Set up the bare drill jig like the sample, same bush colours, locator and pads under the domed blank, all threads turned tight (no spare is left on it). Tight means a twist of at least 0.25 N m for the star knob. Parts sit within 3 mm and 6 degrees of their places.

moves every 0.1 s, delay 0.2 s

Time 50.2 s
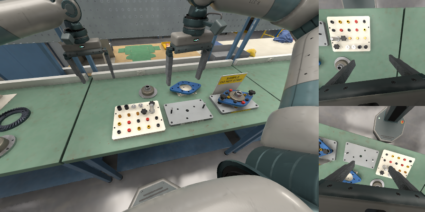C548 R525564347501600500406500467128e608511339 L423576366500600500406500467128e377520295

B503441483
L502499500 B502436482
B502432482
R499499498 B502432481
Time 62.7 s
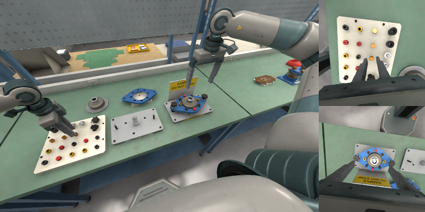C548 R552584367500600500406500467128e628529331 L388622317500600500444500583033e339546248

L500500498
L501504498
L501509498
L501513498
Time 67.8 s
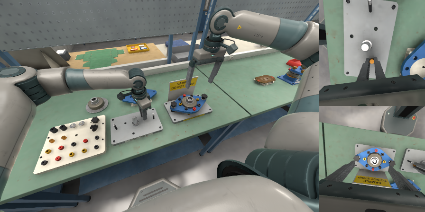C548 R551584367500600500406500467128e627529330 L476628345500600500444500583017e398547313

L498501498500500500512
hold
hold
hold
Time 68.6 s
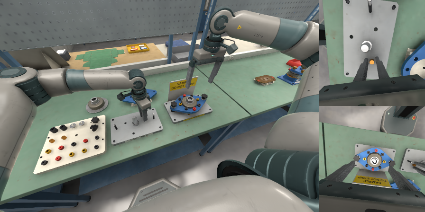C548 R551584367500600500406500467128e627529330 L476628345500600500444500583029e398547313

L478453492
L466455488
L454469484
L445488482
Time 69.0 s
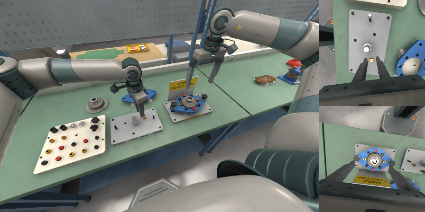C548 R551584367500600500406500467128e627529330 L471615343500600500444500583033e395539311

L439504480
L437510479e450507464
L436509478e450507460
L436507477e451505456
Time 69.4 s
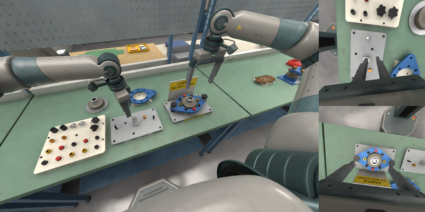C548 R551584367500600500406500467128e627529330 L453611338500600500444500583033e380536301

L436506477e454506454
L435506478
L435506478
L435506478
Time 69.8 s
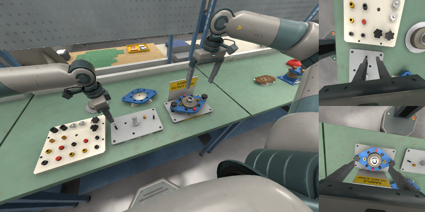C548 R552584367500600500406500467128e627529330 L432613331500600500444500583033e363538287

L436506478
L436506478e470506448
L436506478e473505447
L436506479e476504447
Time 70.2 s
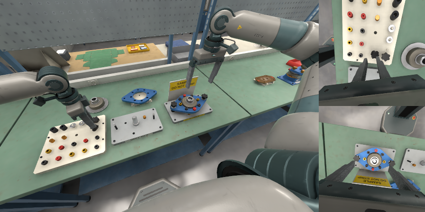C548 R552584367500600500406500467128e628529330 L411616324500600500444500583033e349541269

L436506478
L436506479
L443508481
L457512485
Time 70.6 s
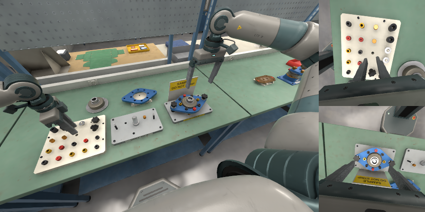C548 R552584367500600500406500467128e628529331 L390618317500600500444500583033e341542250

L473513490
hold
hold
L500500499
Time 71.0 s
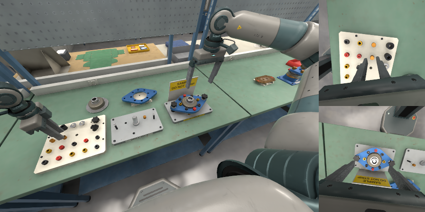C548 R552584367500600500406500467128e628529331 L376622313501600500444500583033e337545238

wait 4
L501499499
hold
hold
L502504500
L503509500
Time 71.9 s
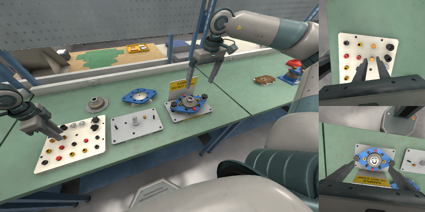C548 R552584367500600500406500467128e628529331 L375623312500600500444500583033e337546237

L503513500
L501514499
L500512499
L500509499
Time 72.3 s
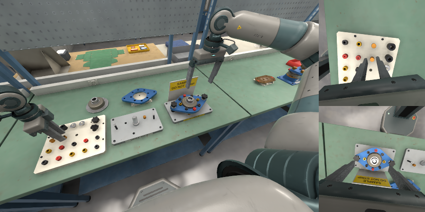C548 R552584367500600500406500467128e628529331 L376626313500600500444500583033e337547238

hold
hold
hold
L500499499501500500468
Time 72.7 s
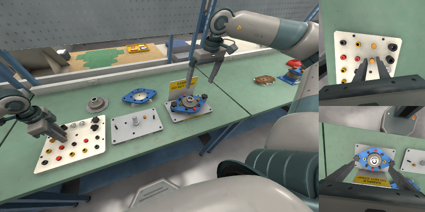C548 R552584367500600500406500467128e628529331 L376629313500600500444500583033e337549238

hold
hold
L500499499500500500500
L501493499
Re498500502 L501483499e501490502
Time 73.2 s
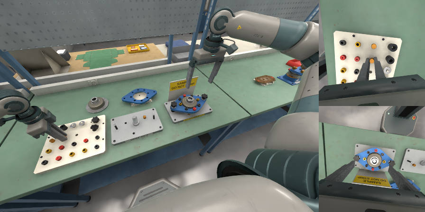C548 R552584367500600500406500467128e628529331 L376629313500600500444500583017e337549237

L509473500
L521469501
L538473502
L552480503
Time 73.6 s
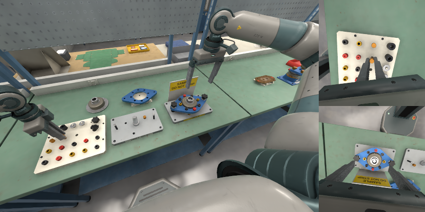C548 R552584367500600500406500467128e628529331 L377623313500600500444500583017e337546237

L562487504
L566491504e518491549
L568493504
L568493504
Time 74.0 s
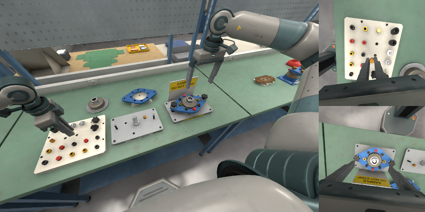C548 R552584367500600500406500467128e628529331 L394617314499600500444499583017e339543247

L568493504
L567493504
L567494504e535493555
L567495503e540492555
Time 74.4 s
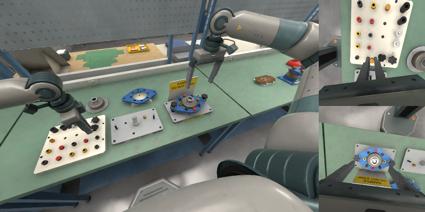C548 R552584367500600500406500467128e628529331 L419615316499600500444500583017e349540269

L567499503e543494554
L567503503
L566509504
L565513504
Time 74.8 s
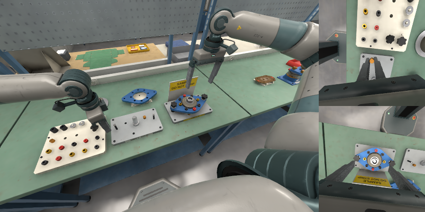C548 R552584367500600500406500467128e627529331 L439614317499600500444500583017e359537283

L556518503
L542520502
L526518500
L512511499
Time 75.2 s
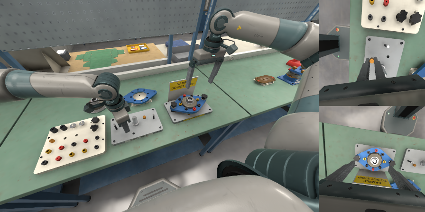C548 R552584367500600500406500467128e627529330 L461620319499600500444500583017e379541302

hold
hold
hold
hold
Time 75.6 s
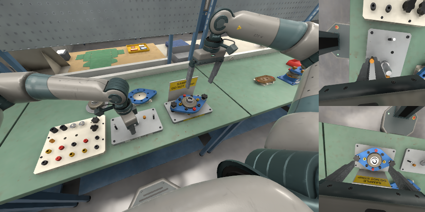C548 R552584367500600500406500467128e627529330 L464623319500600500444500583017e382543304

hold
hold
L498499499
hold
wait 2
